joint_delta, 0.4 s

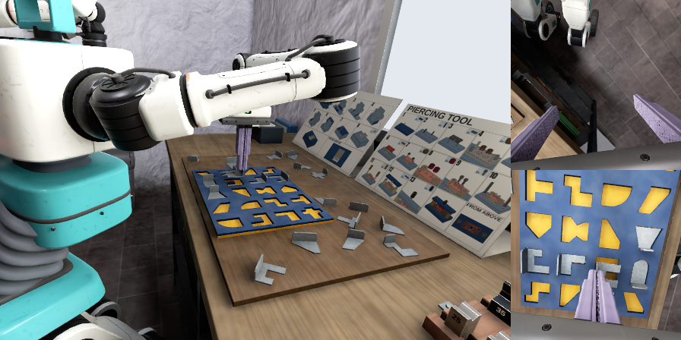R joints 113 51 -105 114 105 -87 13, 408 -215 72, 0 0 -100, -75 66 0, 1. L joints 149 61 -122 121 -57 96 -108, 331 275 182, 0 0 -100, -31 95 0, 128. Torso joints 288. Base. Camera -229 -604 350, 82 44 -36, 50 -86 8

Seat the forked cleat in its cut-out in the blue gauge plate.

R494505498506493503486499
